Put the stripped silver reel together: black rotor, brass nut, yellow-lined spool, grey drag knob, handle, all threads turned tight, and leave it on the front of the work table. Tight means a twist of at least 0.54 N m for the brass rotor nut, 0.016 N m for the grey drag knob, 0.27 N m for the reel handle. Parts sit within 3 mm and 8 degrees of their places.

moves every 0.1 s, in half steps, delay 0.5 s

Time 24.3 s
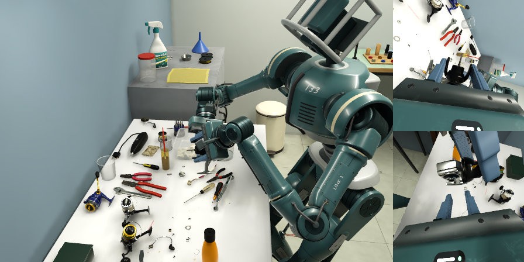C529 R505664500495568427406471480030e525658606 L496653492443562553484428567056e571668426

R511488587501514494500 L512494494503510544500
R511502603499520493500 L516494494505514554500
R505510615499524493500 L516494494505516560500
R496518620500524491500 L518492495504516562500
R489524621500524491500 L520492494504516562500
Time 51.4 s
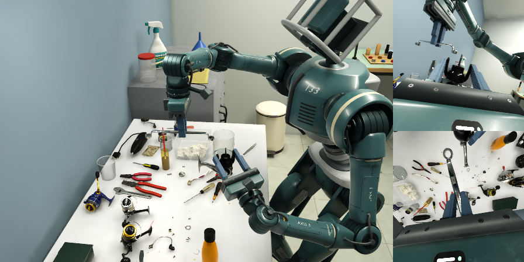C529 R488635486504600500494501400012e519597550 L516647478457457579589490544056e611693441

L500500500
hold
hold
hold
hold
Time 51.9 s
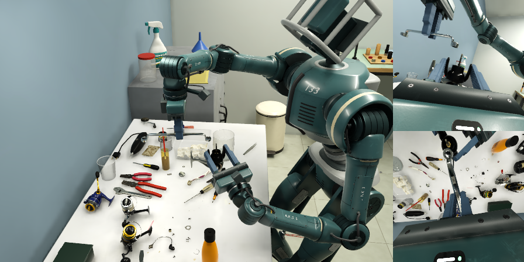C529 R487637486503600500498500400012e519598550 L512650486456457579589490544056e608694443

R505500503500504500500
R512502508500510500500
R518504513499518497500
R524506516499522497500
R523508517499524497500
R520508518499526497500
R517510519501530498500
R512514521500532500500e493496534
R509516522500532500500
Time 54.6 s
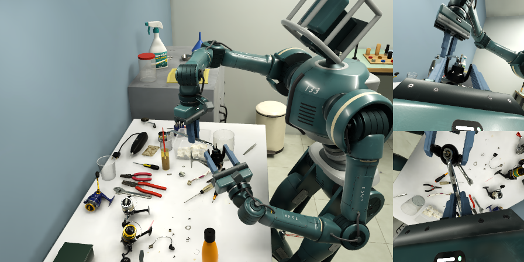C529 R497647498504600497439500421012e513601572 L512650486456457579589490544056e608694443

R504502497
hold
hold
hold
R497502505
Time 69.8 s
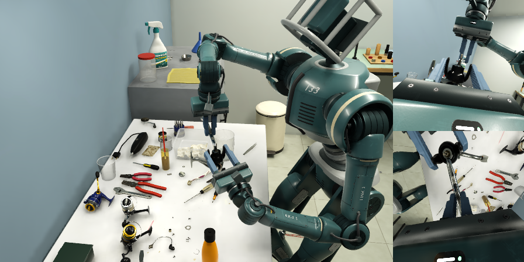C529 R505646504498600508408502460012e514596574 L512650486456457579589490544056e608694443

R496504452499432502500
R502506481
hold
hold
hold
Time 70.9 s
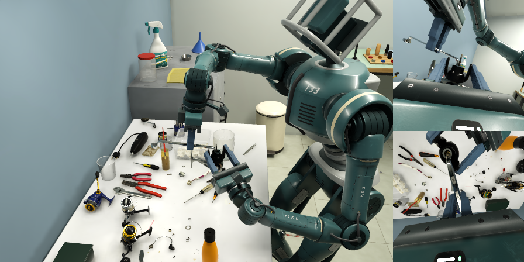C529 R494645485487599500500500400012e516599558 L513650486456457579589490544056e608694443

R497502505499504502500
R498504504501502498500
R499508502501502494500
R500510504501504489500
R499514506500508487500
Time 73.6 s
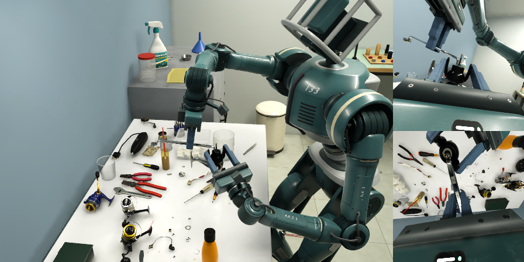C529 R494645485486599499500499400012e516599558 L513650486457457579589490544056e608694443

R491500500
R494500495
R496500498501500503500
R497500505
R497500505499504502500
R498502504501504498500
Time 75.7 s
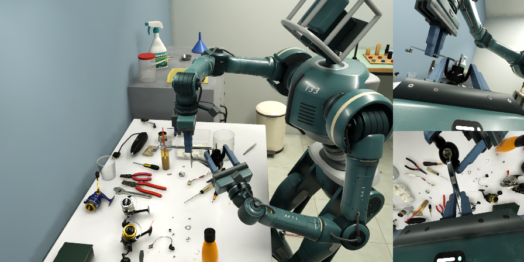C529 R493649486500600500492500400012e515603558 L512650486456457579589490544056e608694443

R565498544503608499500e504474553
R574496531504610497500e508472535
R579498516502610496500e509470518
R580496496503610499500
R575496478503608499500
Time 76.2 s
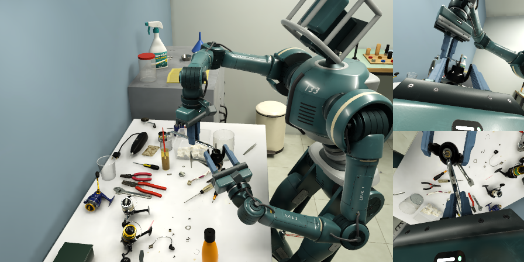C529 R500649501500600500425500434012e513600576 L512650486457457579589490544056e608694443

R557494474503586499500
R525490485502542496500
R488488503504484495500
R450490521505430498500
R428494521505396498500
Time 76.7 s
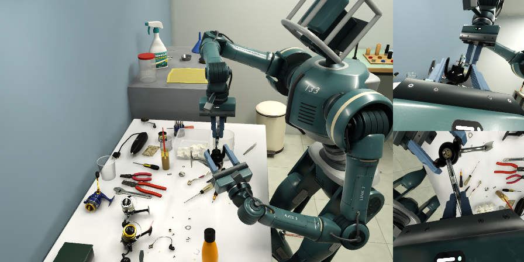C529 R520648505501600501405501531012e515591579 L512650486457457579589490544056e608693443

R419496508507386499500
R419496488506386501500e498514472
R425494471505384504500
R435494456504386506500
R444494440503386508500
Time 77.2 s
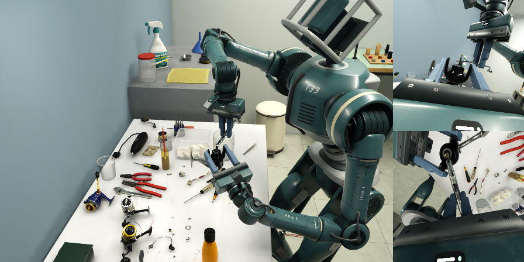C529 R519646505503600505403501524012e515594578 L513650486456457579589490544056e608693443

R458496429501384507500
R475498422500386504500
R491500436498410504500
R499504469499456502500
R503504493
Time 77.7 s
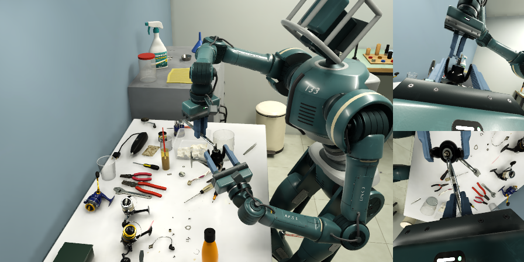C529 R498645499492599508433501426012e515598567 L512650486456457579589490544056e608694443

R503502499
hold
hold
hold
R495500502
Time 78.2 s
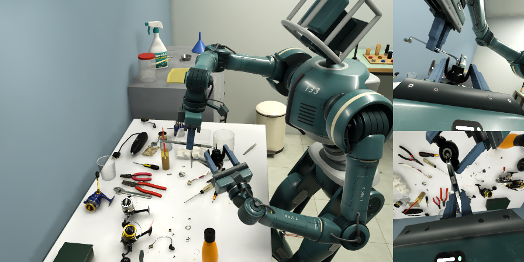C529 R494645485486599500500500400012e516600558 L512650486456457579589490544056e608694443

R491500505498500499500
R491500500
R494500495
R496500498501502503500
R497500505
R497502505500504500500
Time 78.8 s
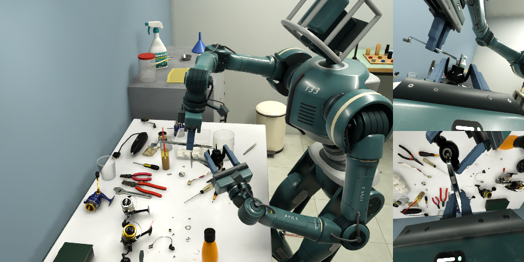C529 R493645485487599499500499400012e516600558 L512650486456457579589490544056e608694443

R498504504501502498500
R499508502501502494500
R500510504498504490500
R499512506500508487500
R499512506501510485500
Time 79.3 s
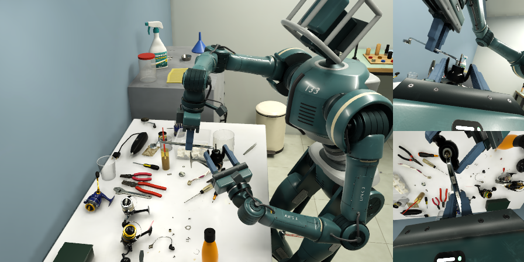C529 R493646485488599500498500400012e516601558 L512650486456457579589490544056e608694443

R500508504500506491500
hold
R500500500
hold
hold
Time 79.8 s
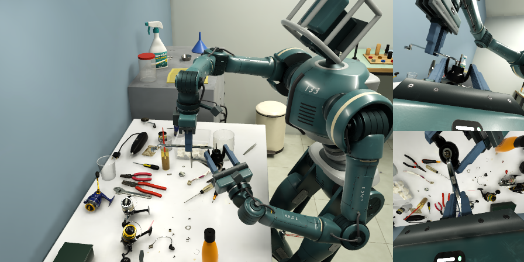C529 R493648486500600500493500400012e515604558 L512650486456457579589490544056e608694443

R499492502499502506500
R502484501501500512500
R503480495502492519500
R504482487500484522500
R505488489499486515500
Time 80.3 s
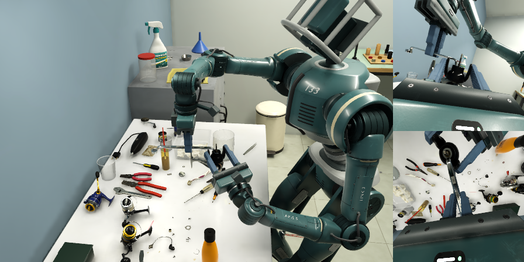C529 R493649486501600499492500400012e515604558 L512650486456457579589490544056e608694443

hold
hold
R500502500
R502504501
R502504501
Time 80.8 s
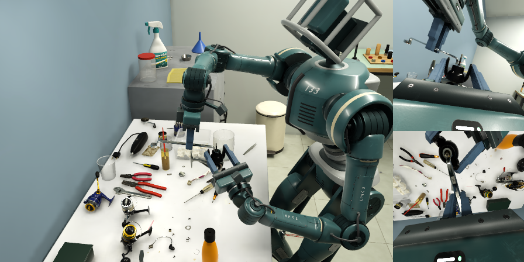C529 R494645485486599499500499400012e516600558 L513650486457457579589490544056e608694443

hold
hold
R495500502
R491500505
R492500498
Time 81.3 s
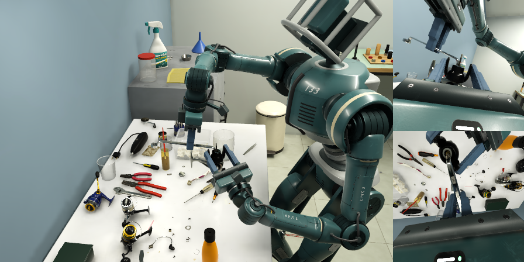C529 R494645485486599499500499400012e516600559 L513650486456457579589490544056e608694443

R494500495501500503500
R496500498
R497500505
R497502505499504502500
R498504504501504498500
R499508502501504494500
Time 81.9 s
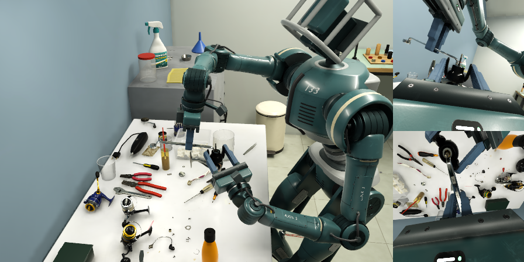C529 R493646485487599500500500400012e516600558 L512650486456457579589490544056e608694443

R498510504501504489500
R499512506500506487500
R499512506500508487500 L500498500
R500510504500506491500
R499504502
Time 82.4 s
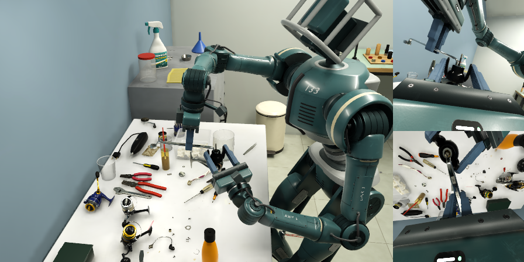C529 R493646485490600500497500400012e515601558 L512650486456457579589490544056e608694443

hold
hold
R500494500501502507500
R500486500501502512500
R503480493500492518500
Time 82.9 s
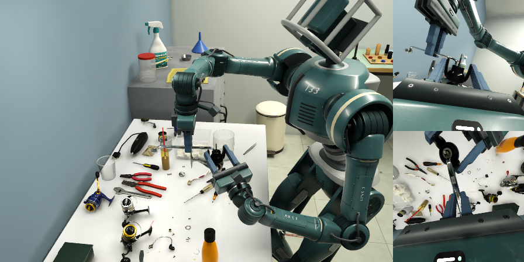C529 R493649486501600499492500400012e515604558 L512650486456457579589490544056e608694443

R504480487500484522500
R504488491501488516500
R502496496
hold
R500498500
hold
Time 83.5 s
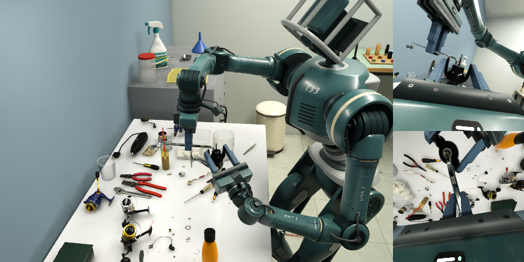C529 R493646485490600500496500400012e516600558 L512649486457457579589490544056e608694443

hold
R502504501
R504506502
hold
R502502501500498500500
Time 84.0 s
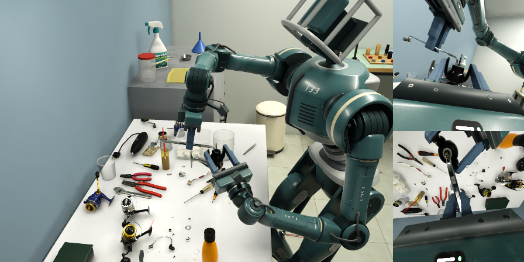C529 R493645485485599500499500400012e516600558 L512650486456457579589490544056e608694443

hold
hold
R500500500499500502500
hold
hold
R495500502
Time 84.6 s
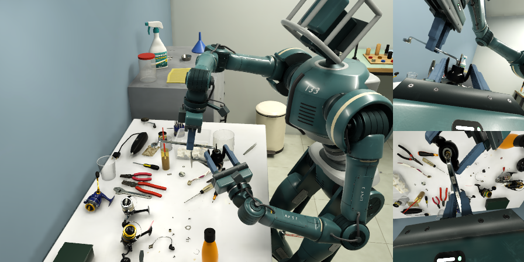C529 R494645485485599500500500400012e516600558 L513650486457457579589490544056e608694443

R490500502
R492500498
R494500495
R496500498501502503500
R497500505
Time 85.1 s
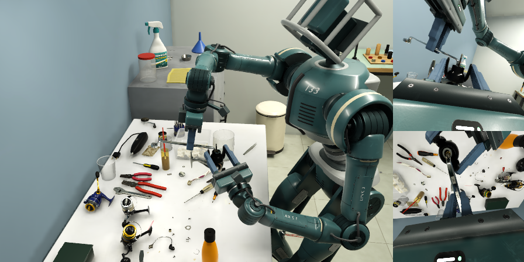C529 R494645485485599499500499400012e516600559 L512650486456457579589490544056e608694443

R497502505500504500500
R498504504499504497500
R499508502501504494500
R498510504500504491500
R500512504500506487500
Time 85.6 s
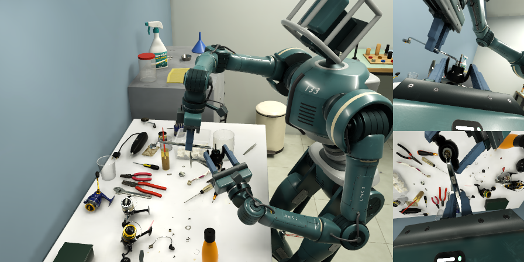C529 R493646485486599500499500400012e516600558 L512650485456457579589490544056e608694443

R499512506499510484500
hold
R499502502
hold
hold
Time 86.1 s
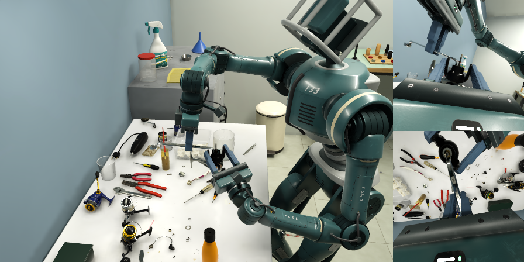C529 R493647486493600500496500400012e515603558 L512650486456457579589490544056e608694443

R508500535500548500500e492488540
R518498569502594501500
R534498576501608498500
R547498564504608497500
R561498549504608497500
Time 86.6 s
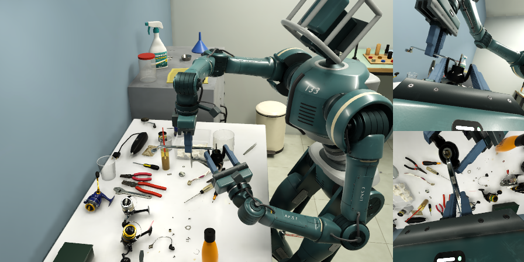C529 R493649486499600500492500400012e515604558 L512650486456457579589490544056e608694443

R570498538503610499500
R577496524503610499500e508470524
R579496507504610497500e511466505
R578496486504608497500e512466484
R568496475504600497500e512470470
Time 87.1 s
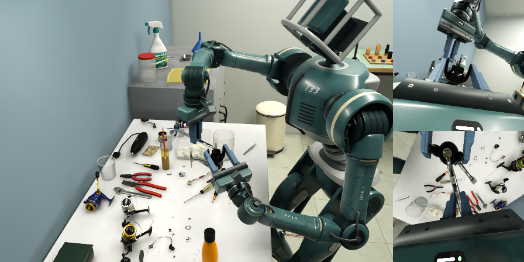C529 R501649502500600501419500442012e513600577 L512650486457457579589490544056e608694443

R541492480504564497500e509478476
R508488493504516497500
R467488513504456497500
R438492523505410498500
R422496514505390498500
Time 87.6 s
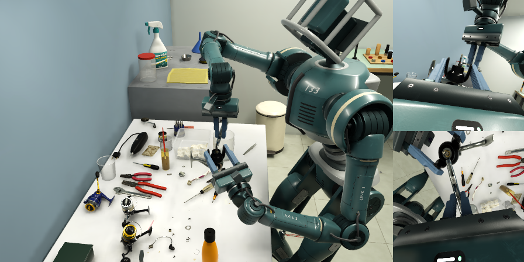C529 R522649504502600502408501540012e516591577 L512650486457457579589490544056e608694443

R419496497506386501500
R424494479507386503500e499510464
R429494464506386505500e504504455
R436494447504386506500
R449496436501386507500
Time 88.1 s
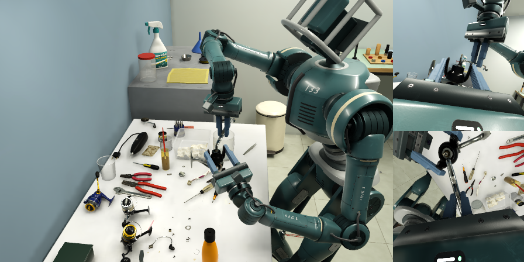C529 R516646506503600507401502514012e514595577 L512650486456457579589490544056e608694443

R469498425499386506500
R485498424498392504500
R496502452499432502500
R502506481
hold
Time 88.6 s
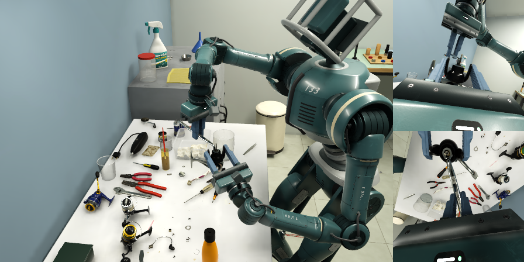C529 R497645497490599508441501419012e515598565 L512650486456457579589490544056e608694443

hold
hold
R496500503
R491500505500500500500
R491500500
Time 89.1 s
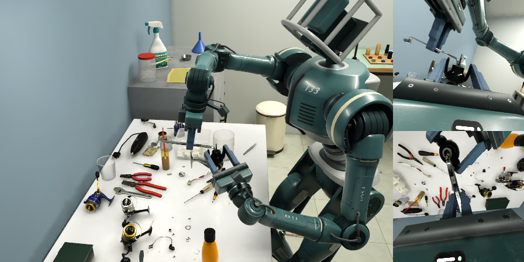C529 R494645485485599500500500400012e516600559 L512650486457457579589490544056e608694443

R494500495
R496500498
R497502505499502502500
R497502505500504500500
R498504504501502498500
R499508502501502494500
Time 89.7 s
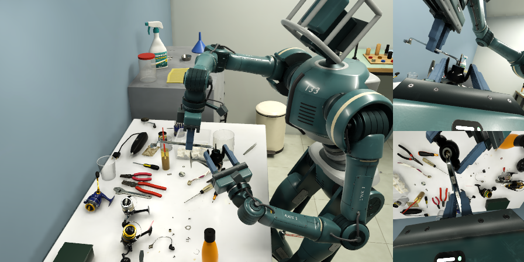C529 R493646485487599500500500400012e516600558 L512650486456457579589490544056e608694443

R500510504501504489500
R499512506500508487500
R499512506500510487500
R500508504500506491500
hold
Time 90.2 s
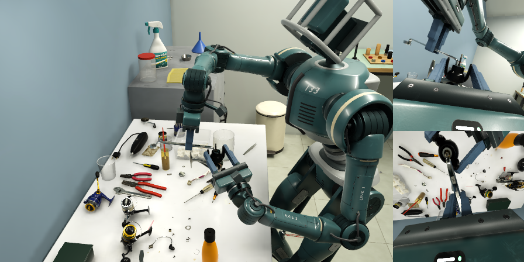C529 R493646485489599500498499400012e515601558 L512650486456457579589490544056e608694443

hold
R500492500499500506500
R502486501501500512500
R503480495502492519500
R503480488500484522500
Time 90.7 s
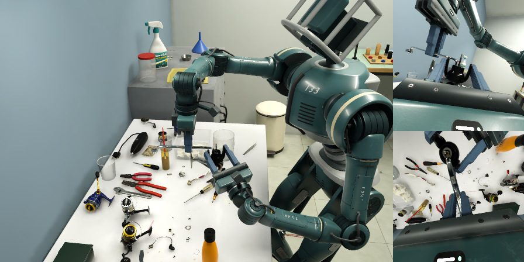C529 R493649487500600500492500400012e515604558 L512650486456457579589490544056e608694443

R504488491499488515500
R502496496500496504500
hold
hold
R502502501
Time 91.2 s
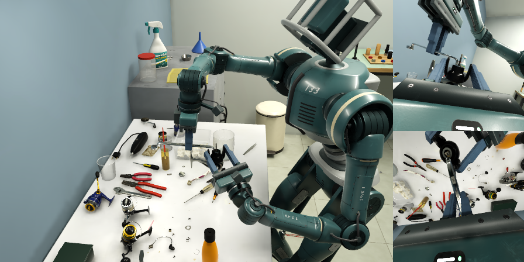C529 R493646486489599500496500400012e516600559 L512650486456457579589490544056e608694443

R504506502
hold
hold
hold
R496500503
